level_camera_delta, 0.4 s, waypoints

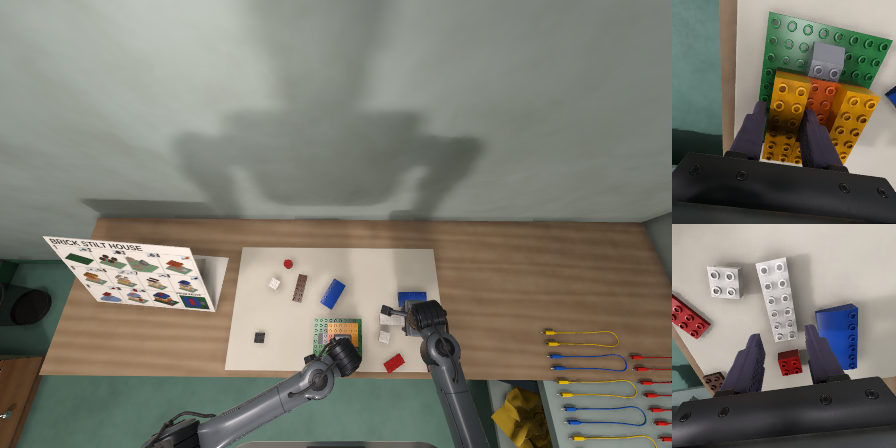R 224 894 33, 0 100 0, 3 0 100, 46. L 18 908 -57, 0 100 0, 1 0 100, 39. Base. Head 0 68. Camera 1765, 0 93 37, 100 0 0

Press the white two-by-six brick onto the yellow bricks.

R486505500 L491449508500502500500 B500500500 E500500
